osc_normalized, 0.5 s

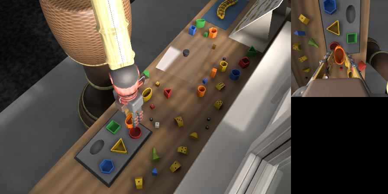R 518 -187 876, 0 1 -100, -99 -13 0, 39. Base. Camera 859 -409 1684, -39 34 -85, 68 74 -2

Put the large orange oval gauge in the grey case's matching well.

[-0.146, -0.691, -0.049, -0.004, -0.005, 0.049, 0.54, 0.000, 0.000, 0.000]
